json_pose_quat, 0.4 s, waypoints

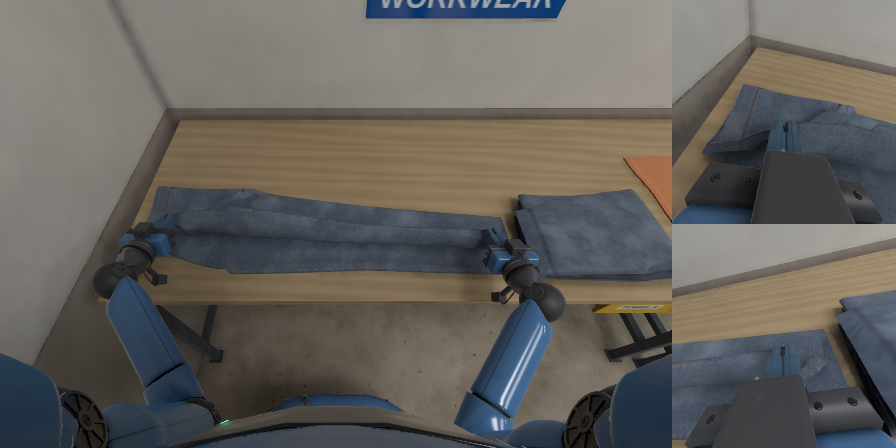R 529 -393 881, 93 1 -37, 1 -100 -1, 5. L 571 435 885, 93 -1 -37, -1 -100 1, 5. Base. Head 0 55. Camera 103 0 1535, 57 0 -82, 0 -100 0
{"right": {"position": [0.529, -0.393, 0.881], "rotation": [0.006, -0.827, 0.000, -0.562], "gripper": 0.005}, "left": {"position": [0.571, 0.435, 0.885], "rotation": [0.005, 0.828, -0.001, 0.561], "gripper": 0.005}, "base": [0.000, 0.000, 0.000], "head": [0.000, 0.958]}

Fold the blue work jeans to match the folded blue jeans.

{"right": {"position": [0.484, -0.397, 0.859], "rotation": [0.001, -0.865, -0.001, -0.502], "gripper": 0.000}, "left": {"position": [0.533, 0.439, 0.859], "rotation": [-0.002, 0.865, 0.001, 0.501], "gripper": 0.000}, "head": [0.002, 0.959]}
